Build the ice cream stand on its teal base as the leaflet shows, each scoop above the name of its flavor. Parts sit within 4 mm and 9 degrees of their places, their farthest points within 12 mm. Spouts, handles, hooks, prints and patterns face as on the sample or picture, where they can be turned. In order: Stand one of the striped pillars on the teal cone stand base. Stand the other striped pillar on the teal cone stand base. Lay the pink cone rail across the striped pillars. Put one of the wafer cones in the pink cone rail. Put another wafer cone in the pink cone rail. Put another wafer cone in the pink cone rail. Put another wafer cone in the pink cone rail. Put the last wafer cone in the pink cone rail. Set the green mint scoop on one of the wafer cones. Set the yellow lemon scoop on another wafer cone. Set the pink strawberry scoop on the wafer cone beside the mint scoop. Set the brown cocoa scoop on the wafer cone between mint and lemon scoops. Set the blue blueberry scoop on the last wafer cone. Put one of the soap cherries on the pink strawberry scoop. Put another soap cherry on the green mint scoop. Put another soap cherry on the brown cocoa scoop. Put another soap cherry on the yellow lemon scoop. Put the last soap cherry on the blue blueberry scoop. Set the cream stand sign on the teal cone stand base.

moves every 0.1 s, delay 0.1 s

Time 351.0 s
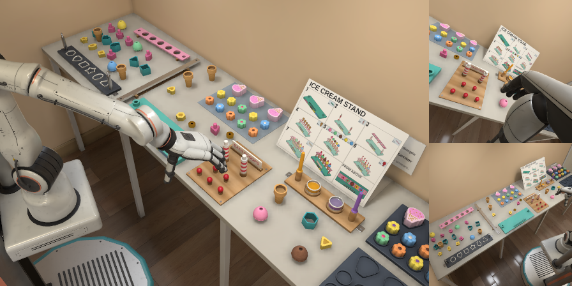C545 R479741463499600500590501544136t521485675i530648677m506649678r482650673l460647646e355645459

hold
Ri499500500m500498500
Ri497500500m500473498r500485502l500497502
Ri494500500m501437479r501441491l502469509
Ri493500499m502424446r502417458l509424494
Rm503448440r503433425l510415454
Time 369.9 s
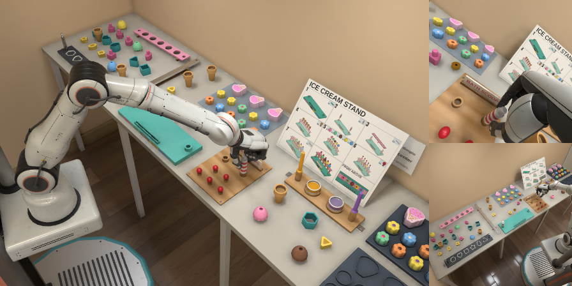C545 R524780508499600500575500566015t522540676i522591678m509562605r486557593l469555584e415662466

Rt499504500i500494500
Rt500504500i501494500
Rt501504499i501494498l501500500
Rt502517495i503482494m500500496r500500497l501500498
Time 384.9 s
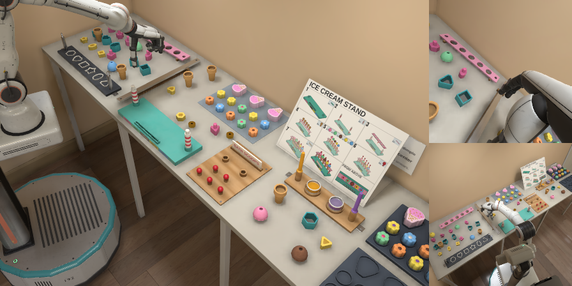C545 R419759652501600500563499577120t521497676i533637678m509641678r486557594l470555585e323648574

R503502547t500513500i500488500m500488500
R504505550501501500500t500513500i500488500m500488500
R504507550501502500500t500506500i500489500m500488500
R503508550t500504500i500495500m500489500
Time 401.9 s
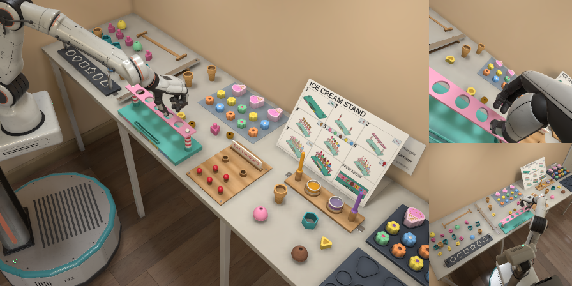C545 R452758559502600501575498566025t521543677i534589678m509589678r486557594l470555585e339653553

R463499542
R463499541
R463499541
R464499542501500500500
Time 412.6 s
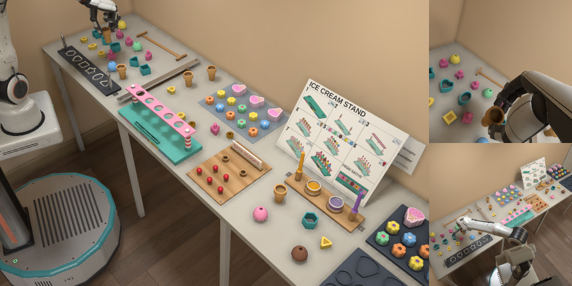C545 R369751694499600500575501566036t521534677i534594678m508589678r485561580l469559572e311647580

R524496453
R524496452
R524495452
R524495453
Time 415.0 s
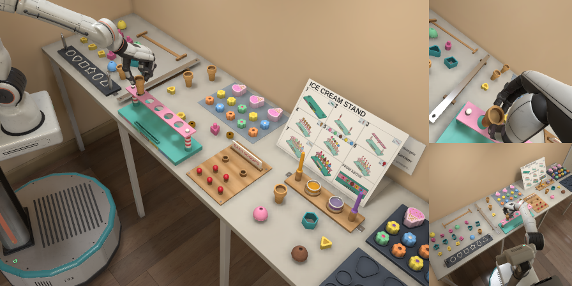C545 R419751599497600498575504566036t521534677i534594678m508589678r485561580l469559572e306645562

hold
R499500501
hold
hold
hold
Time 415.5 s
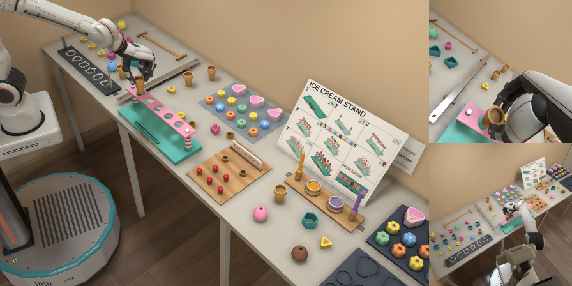C545 R419752599497600498575504566036t521534677i534594678m508589678r485561580l469559572e306645562

R499501499502500501500
R498503498503500501500
R498507497504500501500
R499512497
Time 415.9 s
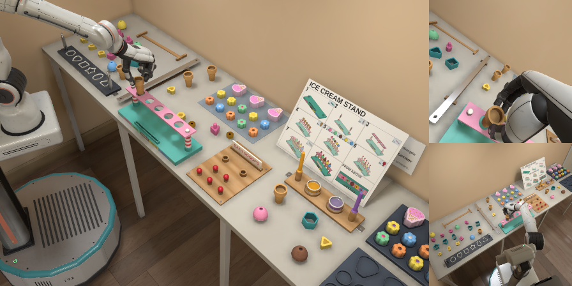C545 R418753599496600501575502566036t521534677i534594678m508589678r485561580l469559572e306645562

R500518498
R499520499501501500500
R499519500
R499515500
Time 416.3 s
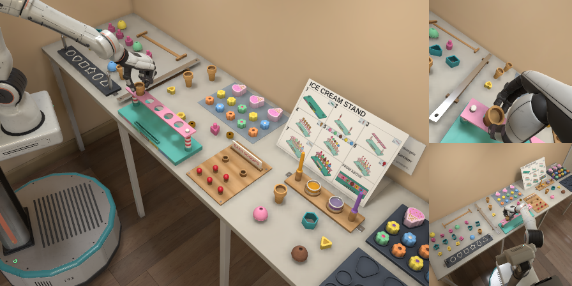C545 R418761598495600503575501566036t521534677i534594678m508589678r485561580l469559572e310645562

R499512499
R500507499
R500503499
hold
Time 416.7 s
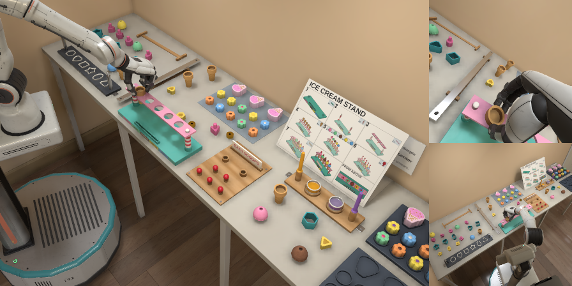C545 R418766598496600503575501566036t521534677i534594678m508589678r485561580l469559572e313645562

R499499500
hold
Rt501510498i499495499m500496499
Rt500503500i500498500m500498500
Rt500499500i500501500m500501500
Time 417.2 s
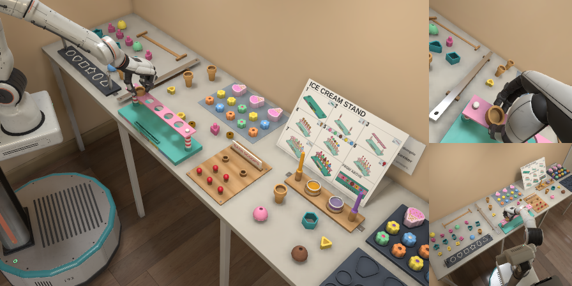C545 R418766598496600503575501566036t521534677i533594678m508589678r485561580l469559572e313645562

Rt500499500i500501500
Rt500499500i500502500m500502500
Rt500498500i500503500m500502500
Rt500495500i500506500m500507500r500499502l500499502
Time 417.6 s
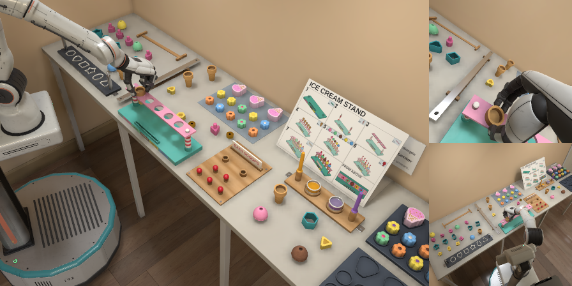C545 R418766598496600503575501566040t521532677i534595678m509591678r485561580l469559572e313645562

Rt500491500i500511500m500516500r500498506l500500504
Rt500487500i500514500m500519500r500498505l501497507
Rt500486500i500516500m500519500r500498509l501499504
Rt500491500l501498506
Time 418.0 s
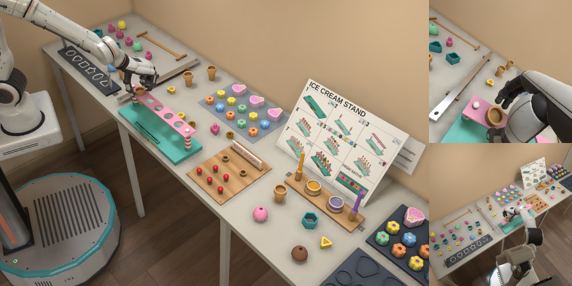C545 R418766598496600503575501566063t521522677i534607678m509607678r485559585l469558577e313645562

Rt500497500r500499506l501498504
Rl501498504
Rr500500502l501500502
R500498500l501500502
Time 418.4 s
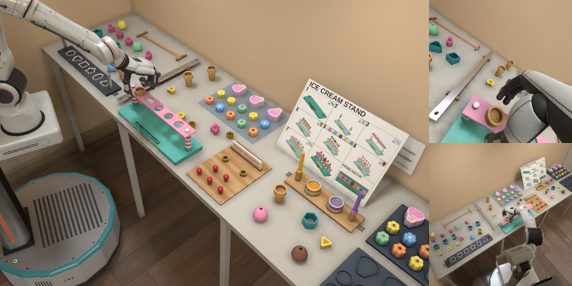C545 R418766598496600503575501566082t521514677i534618678m509618678r486557593l469555583e313645562

R500491500
R499484501
R496478506
R492479514500501500500
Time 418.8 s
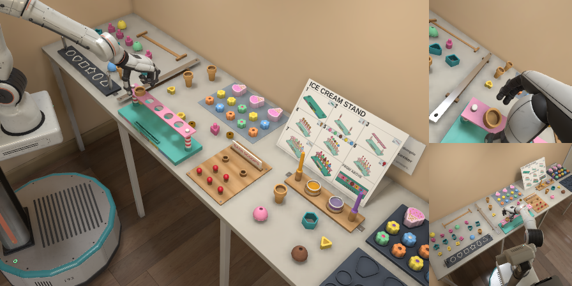C545 R418761599496600503575501566082t521514677i534618678m509618678r486557594l470555585e311645562

R485486529499502499500
R479495541499503499500
R477501546499503500500
R477505546500503500500
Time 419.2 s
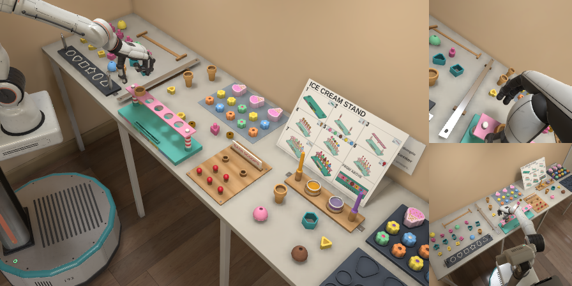C545 R411756613497600502578501563082t521514677i534618678m509618678r486557594l470555585e303645561

R477506545501503499500
R477506543501503499500
R479506541501503500500
R481506538500503500500
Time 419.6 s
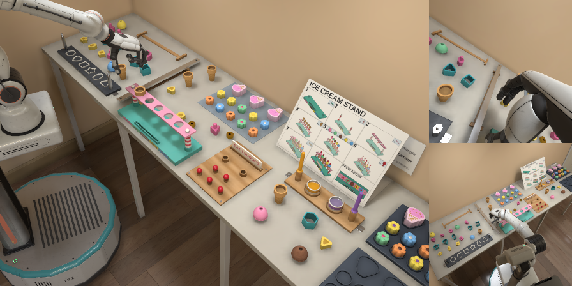C545 R401759632498600501580501559082t521514677i534618678m509618678r486557594l470555585e301645561

R481506537500503500500
R480507537501503500500
R481507537501503500500
R480509538501503500500
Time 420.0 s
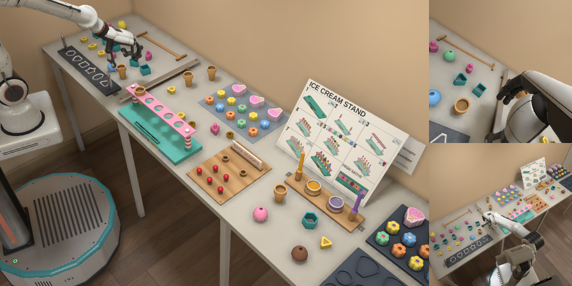C545 R393762649499600500583501556082t521514677i534618678m509618678r486557594l470555585e305645563

R480511538501503499500
R484511530500503499500
R490509519
R495506509
